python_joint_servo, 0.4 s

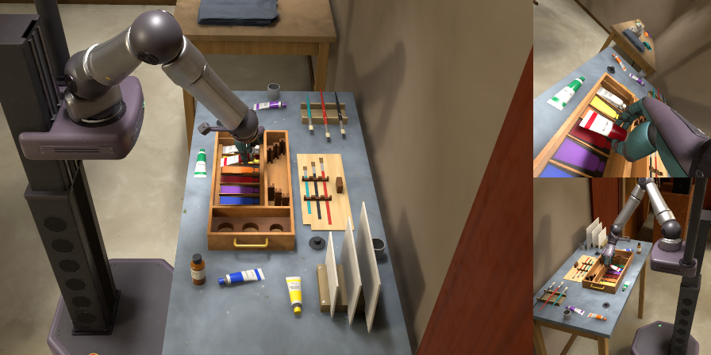R joints 44 54 38 114 19 27 -124, 431 42 98, 7 3 -100, 5 100 3, 22, tips 15 26 124, 23 63 126, 6 63 125, -10 43 56, -22 41 51. Torso joints 820. Base. Camera 446 -1165 1108, 3 74 -67, 100 -2 2
arm.servo_j([0.765, 0.945, 0.661, 1.992, 0.338, 0.468, -2.159])
arm.gripper.move(0.022)
arm.move_thumb(0.015, 0.026, 0.124)
arm.move_index(0.023, 0.063, 0.126)
arm.move_middle(0.006, 0.063, 0.125)
arm.move_ring(-0.010, 0.043, 0.056)
arm.move_little(-0.022, 0.041, 0.051)
torso.move(0.820)
base.move(0.000, 0.000, 0.000)

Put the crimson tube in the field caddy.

arm.servo_j([0.764, 0.954, 0.656, 1.987, 0.332, 0.470, -2.164])
arm.gripper.move(0.007)
arm.move_thumb(0.017, 0.046, 0.119)
arm.move_index(0.022, 0.052, 0.123)
arm.move_middle(0.006, 0.056, 0.123)
arm.move_ring(-0.010, 0.043, 0.055)
arm.move_little(-0.021, 0.041, 0.052)
